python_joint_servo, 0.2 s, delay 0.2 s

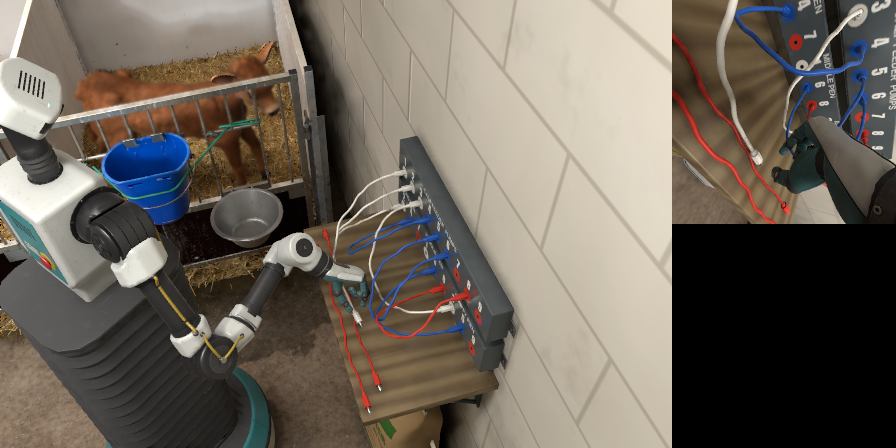R joints -8 30 111 -14 -85 26, 352 -484 67, -25 -45 -86, 88 -48 0, 10, tips 15 29 125, 15 65 126, 6 44 72, -9 40 64, -22 40 59. Torso joints 427. Base. Camera -338 -1050 1350, 50 45 -74, 62 -79 -5
arm.servo_j([-0.133, 0.531, 1.932, -0.248, -1.488, 0.458])
arm.gripper.move(0.010)
arm.move_thumb(0.015, 0.029, 0.125)
arm.move_index(0.015, 0.065, 0.126)
arm.move_middle(0.006, 0.044, 0.072)
arm.move_ring(-0.009, 0.040, 0.064)
arm.move_little(-0.022, 0.040, 0.059)
torso.move(0.427)
base.move(0.000, 0.000, 0.000)

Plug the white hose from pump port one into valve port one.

arm.servo_j([-0.132, 0.497, 1.904, -0.274, -1.447, 0.441])
arm.gripper.move(0.011)
arm.move_index(0.015, 0.064, 0.126)
arm.move_middle(0.006, 0.044, 0.075)
arm.move_ring(-0.009, 0.040, 0.066)
arm.move_little(-0.021, 0.039, 0.060)
